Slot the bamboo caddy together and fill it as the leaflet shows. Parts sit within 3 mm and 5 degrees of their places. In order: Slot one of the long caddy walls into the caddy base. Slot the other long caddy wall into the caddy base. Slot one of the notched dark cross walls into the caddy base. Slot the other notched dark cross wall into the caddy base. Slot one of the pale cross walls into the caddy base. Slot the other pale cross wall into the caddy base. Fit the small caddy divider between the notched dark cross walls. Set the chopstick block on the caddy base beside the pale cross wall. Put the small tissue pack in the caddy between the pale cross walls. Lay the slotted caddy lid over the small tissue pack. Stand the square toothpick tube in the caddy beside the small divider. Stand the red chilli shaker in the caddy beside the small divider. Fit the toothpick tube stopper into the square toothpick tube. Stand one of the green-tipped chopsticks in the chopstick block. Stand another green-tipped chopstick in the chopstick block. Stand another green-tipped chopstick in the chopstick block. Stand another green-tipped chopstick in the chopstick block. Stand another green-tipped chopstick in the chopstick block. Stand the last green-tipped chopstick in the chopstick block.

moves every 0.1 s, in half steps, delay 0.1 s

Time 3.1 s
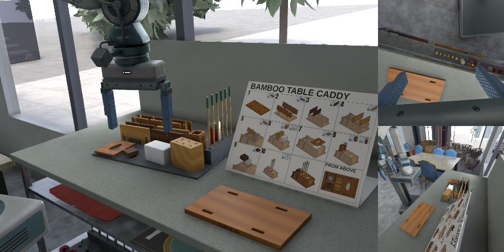C518 R472559431500600501407500536110e389474443

hold
R500494500
R500482500e500482500
R500466500e500464500
R500452500e500454500
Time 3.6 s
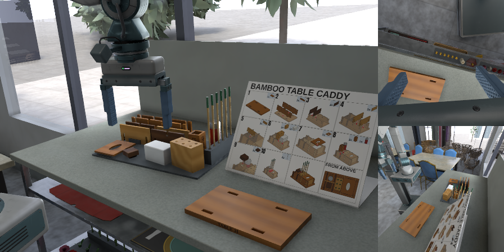C518 R472556431500600501407500536110e389473443

R500446500e497456499
R500452500e497458499
R500458500e500460500
R500462500e500460500
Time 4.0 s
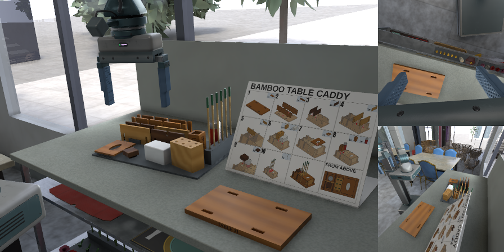C518 R472545431500600501407500536110e388463443

R500470500e503460501
R500484500e504470502
hold
hold
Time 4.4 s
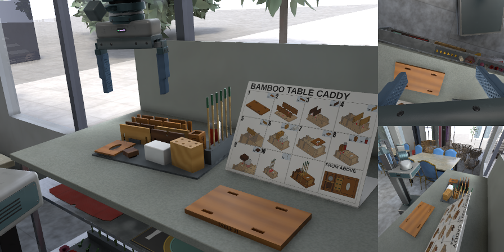C518 R472540431500600501407500536110e389455443

hold
hold
R496504521500504500500
R492508545500510500500
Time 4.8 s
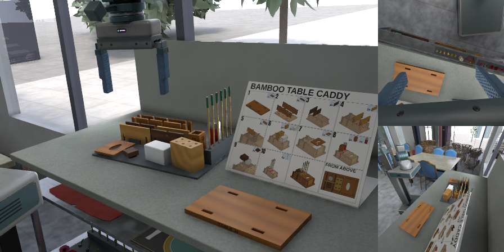C518 R472540431500600501407500536110e389455443

R490512572500516500500
R487514590500520500500
R485518603500522500500
R483518608500522500500
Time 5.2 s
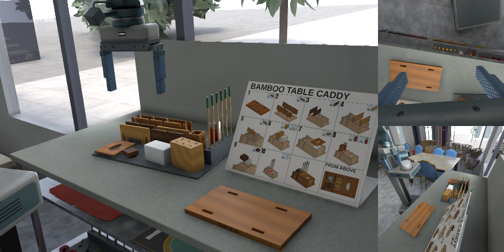C518 R470543447500600500412500547110e387455445

R482520609500524500500
R483520611502524499500
R483520611502524499500
R483520611500524500500
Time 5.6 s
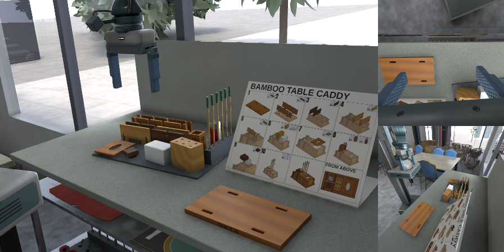C518 R466547471500600500421500562110e387455449

R483520611500524500500
R483520611502524499500
R476520608502526499500
R471520606500526500500
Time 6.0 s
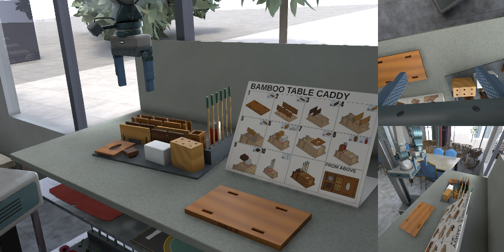C518 R462552494500600500434500575110e389457457

R461520605500526500500
R454522602502526499493
R446522596502526499500
R438522591503526501488
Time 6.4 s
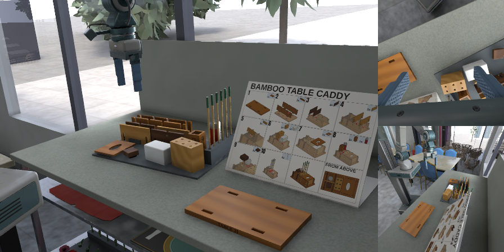C518 R453556517501600500450500586103e390459467

R431522586501526502500
R426520582500526500488
R419520575502526499500
R413520569502526499489
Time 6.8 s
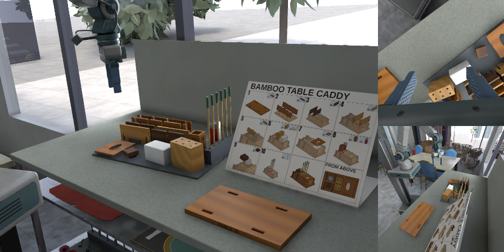C518 R438561535500600500467500594079e387462475

R409520562501524502500
R408520560501524502489
R405520560500524500500
R404520558500524500489
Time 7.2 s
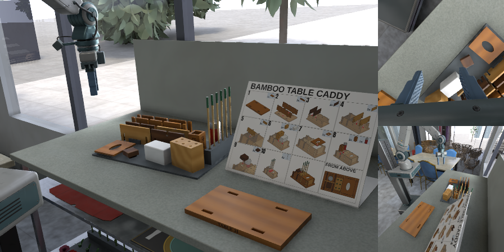C518 R419566548500600500485500599057e381463481

R404520558500524500500
R406520557503524501488
R406518557503524501500
R406518557500524500491
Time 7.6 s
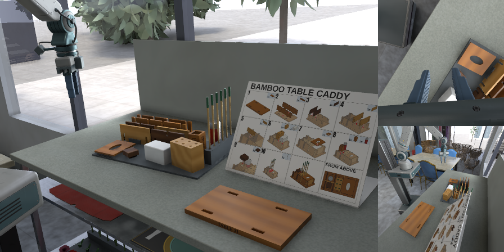C518 R398570561500600500503500600034e374466488

R414518554500522500500
R422518549500520500497
R442512535501516502500
R461508524503510501500
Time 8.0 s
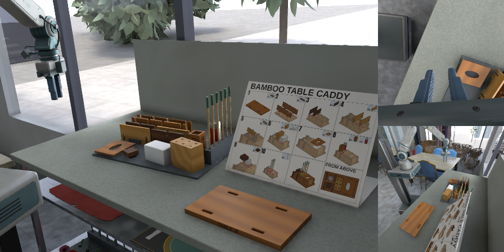C518 R380574571500600499519501598022e366471496

R481504511
R493500504500502500500
hold
hold
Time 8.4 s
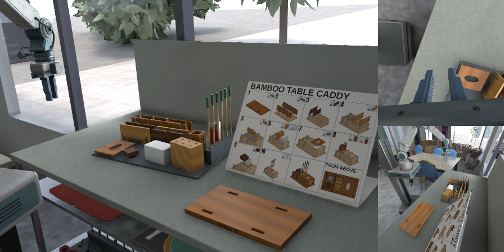C518 R376574574500600500522500597022e363472498

B501500499
B507500491
B520500476
R504502502 B534499457
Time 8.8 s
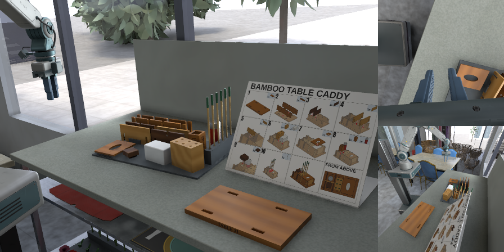C518 R379574575500600500523500597022e364472499

R508504505 B545498442
B552497433
R503500498 B556496431
R502500499 B554496433
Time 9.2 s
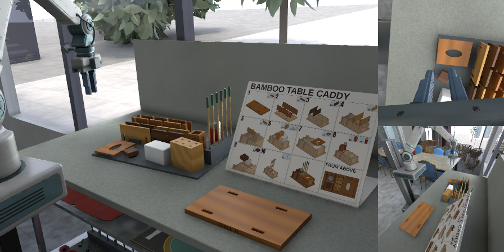C518 R413574588500600500540500592022e383472513

B548497441
B539498454
B527499469
R496498500 B513499485
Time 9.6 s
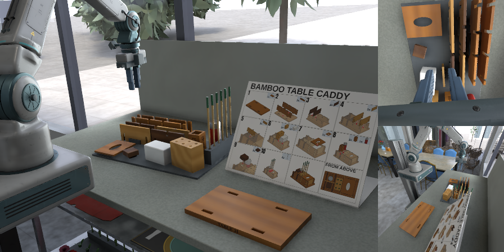C518 R448574595500600500554500584022e407472527

R493498500
hold
hold
hold
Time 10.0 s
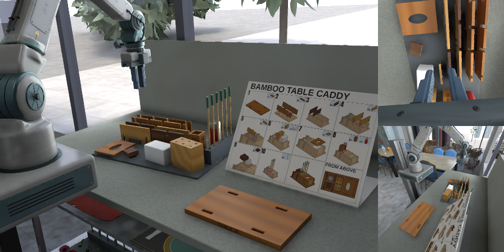C518 R449574595500600500555500583022e411472529

hold
hold
hold
R507512515 B500500500
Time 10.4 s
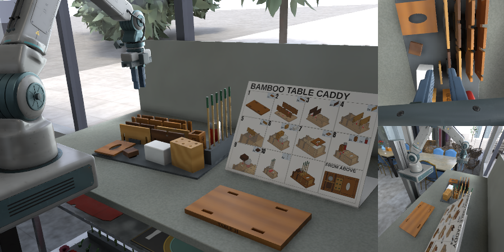C518 R450574595500600500555500583022e411472529

R513524529
R522540548
R528550562
R532558572
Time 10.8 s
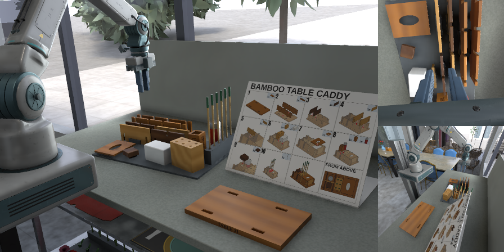C518 R453580603500600500555500583022e413478535

R533562578
R533564578
R533566574
R524570556
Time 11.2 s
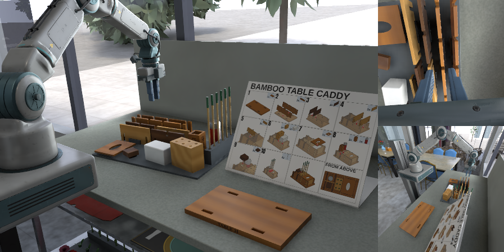C518 R460594619500600499555501583022e420495548

R514572536
R507558519
R504540507
R500520500
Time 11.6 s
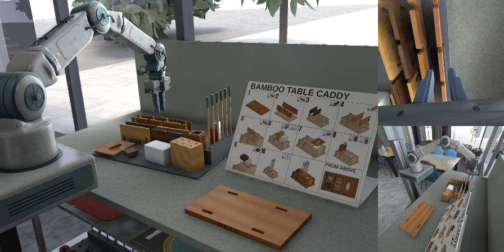C518 R463607626499600500555501583022e424511556

hold
R500500500
hold
R502502499
R502512499500498500500
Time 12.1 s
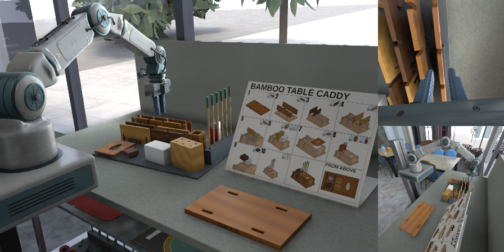C518 R463609626500600500555500583022e424512556

R502524499
R502532499
R502534499
R500532500
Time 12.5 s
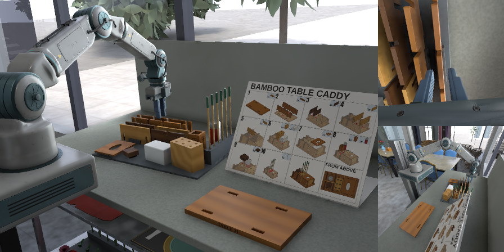C518 R463613626500600500555500584022e425515557

R500526500
R500516500
hold
hold
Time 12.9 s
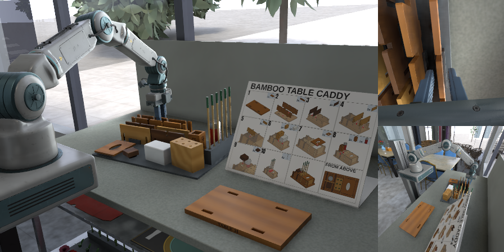C518 R463619626500600500555500584022e425518558

R499498498500500500478
hold
hold
hold
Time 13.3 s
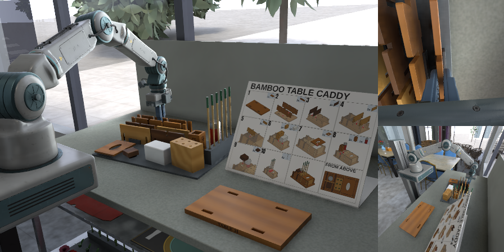C518 R463619625500600500555500584007e425518558

hold
hold
R502484499
R502468499
R500452500
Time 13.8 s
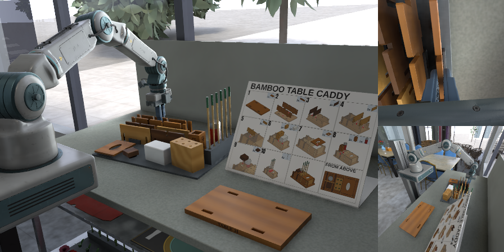C518 R463618625500600500555500584007e425517558

R499444498
R502426492
R503412477
R504410456
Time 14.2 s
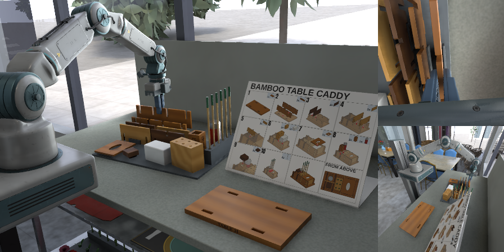C518 R463606625500600500555500584007e424510555

R505420434501502502500
R505438415
R507454403498504501500
R509470394
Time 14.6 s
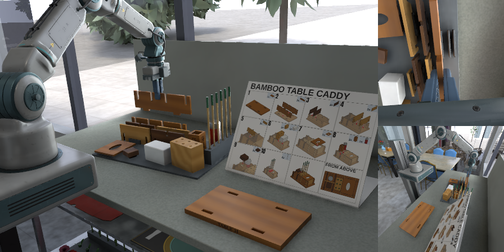C518 R464589612499600501555499583007e422492545

R512478392
R519482393500502500500
R523486395500504500500
R529492396
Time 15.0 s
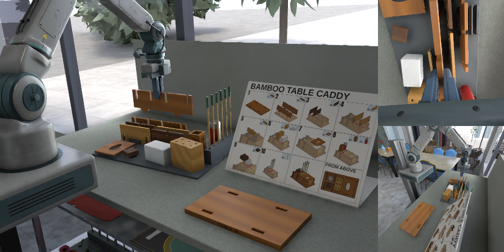C518 R467584590499600501557500582007e421478531

R533496396498502501500
R541500398498502501500
R545504400500504500500
R550508405
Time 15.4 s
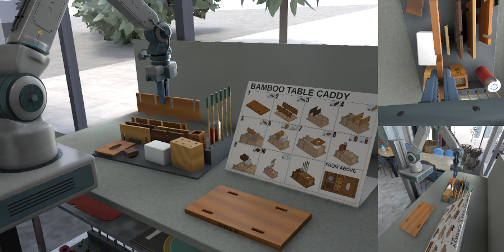C518 R474583568499600501558500581007e423470520

R554512407497502499500
R558516411497502499500
R562520413
R564520412500504500500
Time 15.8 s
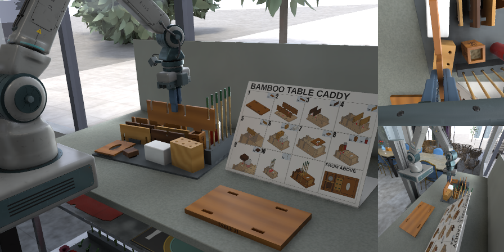C518 R485586548500600500560500580007e429469514

R564520412
R562520413
R563520415500502500500
R563520415500504500500
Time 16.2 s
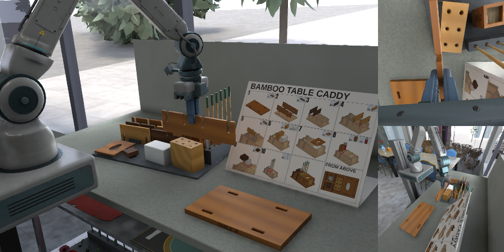C518 R499590529499600500561500579007e438471508

R562520413
R562520413499502498500
R562520413499502498500
R562520413
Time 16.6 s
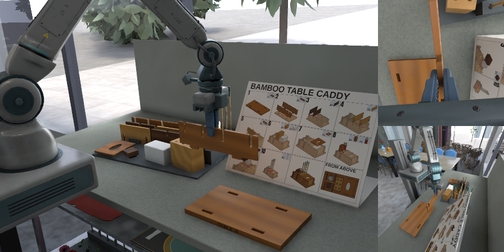C518 R513595511500600501563500578007e449476502

R563520415500504500500
R563522415
R560526417499502498500
R549538433
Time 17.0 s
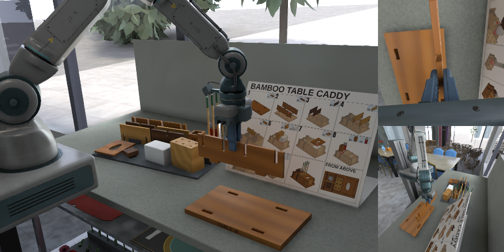C518 R526600492499600501564500576007e460483494

R533552454
R517552478
R506540491500502500500
R500520500
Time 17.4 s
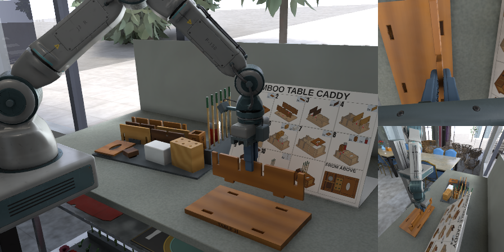C518 R534609482500600500565500576007e469492489

hold
hold
hold
R503510501500500500505
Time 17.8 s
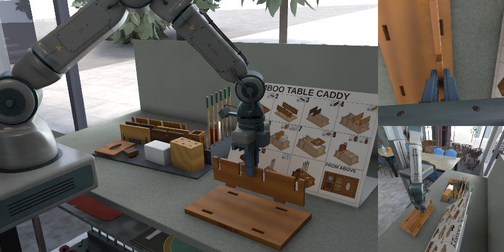C518 R534612482500600500565500576007e470493489

R505520501
R508522502498500501500
R508518502
R504518502
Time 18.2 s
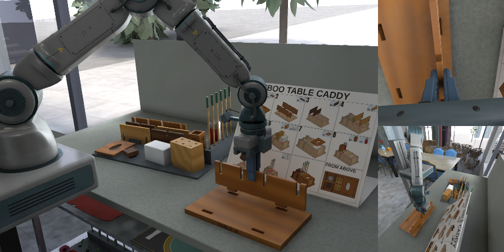C518 R535616482499600500565501576007e472496489

R500516500
R500516500
R500516500
R500510500
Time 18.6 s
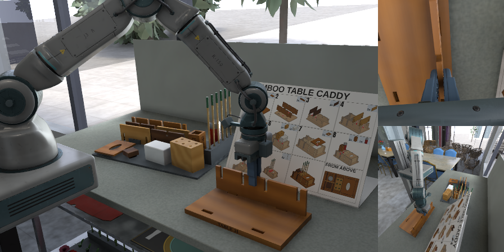C518 R535620482499600500565501576007e473499490

hold
hold
R500502500500500500511
R500500500
hold
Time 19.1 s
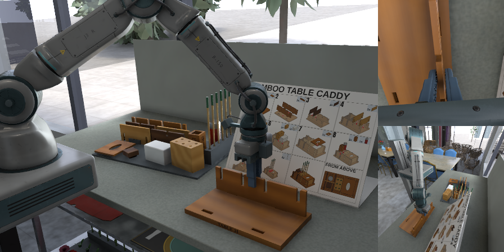C518 R535620482499600500565501576018e474499490

hold
hold
hold
hold
